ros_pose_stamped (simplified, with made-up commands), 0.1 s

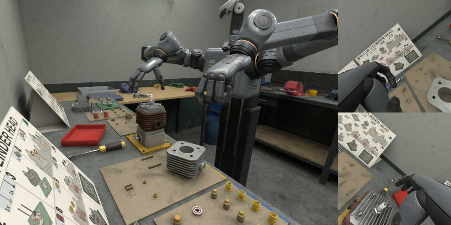R 542 -65 238, 0 -1 -100, 100 -10 0, 96, tips 17 -21 117, 30 115 118, 6 116 120, -19 116 116. L 580 301 257, 0 0 -100, -99 11 0, 10, tips 18 -28 108, 26 -65 109, 6 -44 74, -13 -40 66. Base. Camera 977 583 379, -62 -73 -29, -77 64 4
right_pose: {position: {x: 0.5415, y: -0.0649, z: 0.2381}, orientation: {x: 0.741, y: 0.672, z: -0.005, w: 0.002}}
right_gripper: {position: 0.0960}
right_thumb: {thumb_x: 0.0172, thumb_y: -0.0213, thumb_z: 0.1168}
right_index: {index_x: 0.0300, index_y: 0.1146, index_z: 0.1179}
right_middle: {middle_x: 0.0056, middle_y: 0.1163, middle_z: 0.1197}
right_ring: {ring_x: -0.0189, ring_y: 0.1155, ring_z: 0.1161}
left_pose: {position: {x: 0.5800, y: 0.3007, z: 0.2569}, orientation: {x: 0.667, y: -0.745, z: 0.000, w: 0.003}}
left_gripper: {position: 0.0103}
left_thumb: {thumb_x: 0.0177, thumb_y: -0.0277, thumb_z: 0.1077}
left_index: {index_x: 0.0256, index_y: -0.0649, index_z: 0.1093}
left_middle: {middle_x: 0.0056, middle_y: -0.0441, middle_z: 0.0744}
left_ring: {ring_x: -0.0131, ring_y: -0.0402, ring_z: 0.0664}
base: {forward: 0.0000, left: 0.0000, turn_left: 0.000}

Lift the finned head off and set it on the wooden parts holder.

right_pose: {position: {x: 0.5430, y: -0.0478, z: 0.2099}, orientation: {x: 0.740, y: 0.672, z: -0.003, w: 0.002}}
right_thumb: {thumb_x: 0.0171, thumb_y: -0.0216, thumb_z: 0.1166}
right_index: {index_x: 0.0301, index_y: 0.1144, index_z: 0.1179}
right_middle: {middle_x: 0.0056, middle_y: 0.1161, middle_z: 0.1199}
right_ring: {ring_x: -0.0192, ring_y: 0.1155, ring_z: 0.1162}
left_pose: {position: {x: 0.5797, y: 0.3004, z: 0.2571}, orientation: {x: 0.667, y: -0.745, z: 0.001, w: 0.004}}
left_gripper: {position: 0.0105}
left_thumb: {thumb_x: 0.0178, thumb_y: -0.0277, thumb_z: 0.1077}
left_index: {index_x: 0.0257, index_y: -0.0652, index_z: 0.1091}
left_middle: {middle_x: 0.0056, middle_y: -0.0442, middle_z: 0.0740}
left_ring: {ring_x: -0.0132, ring_y: -0.0399, ring_z: 0.0663}
